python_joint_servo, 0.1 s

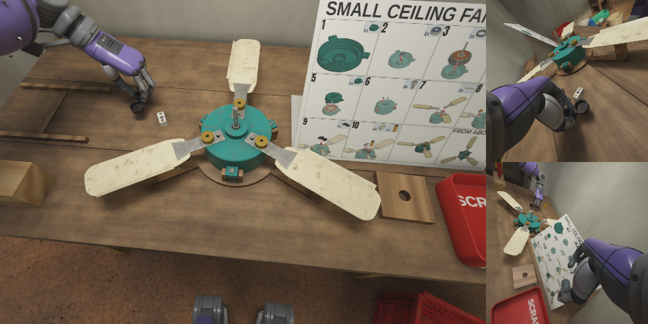R joints 96 104 -45 106 123 -80 -33, 364 -416 323, 0 -1 -100, 74 67 0, 16, tips 17 25 106, 17 69 108, 6 44 74, -10 40 66. L joints 111 49 -105 56 137 -72 -99, 551 300 51, 1 0 -100, 6 100 0, 13, tips 15 -33 124, 24 -62 126, 6 -60 125, -10 -42 56. Torso joints 408. Base. Head 6 61. Camera 159 6 470, 48 5 -88, 10 -100 0
right.servo_j([1.678, 1.808, -0.784, 1.857, 2.139, -1.396, -0.580])
right.gripper.move(0.016)
right.move_thumb(0.017, 0.025, 0.106)
right.move_index(0.017, 0.069, 0.108)
right.move_middle(0.006, 0.044, 0.074)
right.move_ring(-0.010, 0.040, 0.066)
left.servo_j([1.945, 0.850, -1.835, 0.985, 2.385, -1.261, -1.731])
left.gripper.move(0.013)
left.move_thumb(0.015, -0.033, 0.124)
left.move_index(0.024, -0.062, 0.126)
left.move_middle(0.006, -0.060, 0.125)
left.move_ring(-0.010, -0.042, 0.056)
torso.move(0.408)
base.move(0.000, 0.000, 0.000)
head.move(0.097, 1.070)

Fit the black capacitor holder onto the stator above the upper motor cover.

right.move_middle(0.006, 0.043, 0.074)
left.servo_j([2.028, 0.979, -1.865, 1.317, 2.304, -1.031, -1.388])
left.gripper.move(0.000)
left.move_thumb(0.016, -0.045, 0.121)
left.move_index(0.023, -0.054, 0.123)
left.move_middle(0.005, -0.056, 0.123)
head.move(0.098, 1.069)
